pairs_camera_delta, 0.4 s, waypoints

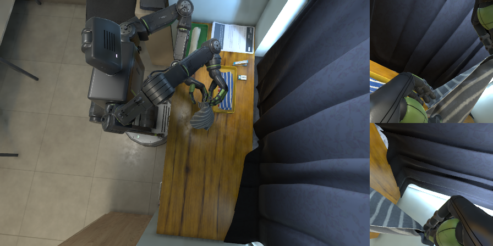R 114 -90 805, -44 86 27, 87 48 -10, 0, tips 14 42 124, 21 50 126, 3 52 127, -12 47 122, -27 49 109. L 75 -115 985, 7 100 1, -100 7 1, 30, tips 15 -24 124, 21 -69 125, 4 -70 125, -13 -71 121, -28 -73 109. Base. Camera 1922, 0 -20 -98

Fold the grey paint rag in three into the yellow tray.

R: position x=+0 y=+0 z=+0 thumb thumb_x=+3 thumb_y=+22 thumb_z=-10 index index_x=-1 index_y=-14 index_z=-6 middle middle_x=+1 middle_y=-8 middle_z=-5 ring ring_x=+0 ring_y=+1 ring_z=+0 little little_x=+0 little_y=+0 little_z=+0 | L: position x=+0 y=+14 z=+0 grip=+1 thumb thumb_x=+0 thumb_y=+0 thumb_z=+0 middle middle_x=+0 middle_y=+0 middle_z=+0 ring ring_x=+0 ring_y=+0 ring_z=+0 little little_x=+0 little_y=+0 little_z=+0 | base forward=+0 left=+0 turn_left=+0.0
